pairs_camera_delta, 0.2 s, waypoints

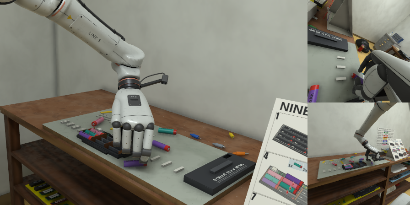R -40 157 897, -5 97 25, 22 25 -94, 10, tips 24 44 155, 25 89 156, 9 62 105, -14 57 94, -31 55 85. Base. Camera 437, 5 -96 -28

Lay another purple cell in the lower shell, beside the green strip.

position x=-2 y=+14 z=+4 rotation rx=+0.1 ry=+0.0 rz=-0.1 thumb thumb_x=+0 thumb_y=+0 thumb_z=+0 index index_x=+0 index_y=+0 index_z=+0 middle middle_x=+0 middle_y=+0 middle_z=+0 ring ring_x=+0 ring_y=+0 ring_z=+0 little little_x=+0 little_y=+0 little_z=+0 | base forward=+0 left=+0 turn_left=+0.0
